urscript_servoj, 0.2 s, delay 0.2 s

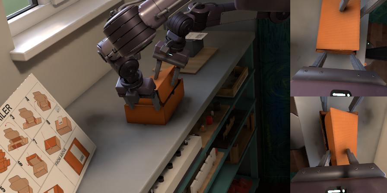R joints 8 15 -44 104 -25 -81 -28, 426 -6 107, 35 6 -93, 92 14 36, 51. L joints 55 51 -89 95 -45 -5 42, 433 133 75, 7 -44 -89, -99 -15 0, 77. Torso joints 945. Base. Camera -320 1284 774, 49 -76 -44, -87 -48 -14
servoj([0.1343, 0.2606, -0.7605, 1.8070, -0.4308, -1.4052, -0.4912]) # right
rq_move(137) # right
servoj([0.9556, 0.8910, -1.5526, 1.6621, -0.7867, -0.0811, 0.7349]) # left
rq_move(76) # left
set_torso([0.945])
set_base([0.000, 0.000, 0.0000])

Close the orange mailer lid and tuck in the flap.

servoj([0.1171, 0.3117, -0.8166, 1.7990, -0.4000, -1.3595, -0.4588]) # right
rq_move(140) # right
servoj([0.9481, 0.8743, -1.5658, 1.6433, -0.7855, -0.1027, 0.7305]) # left
rq_move(75) # left
set_torso([0.944])
set_base([0.000, 0.000, 0.0001])
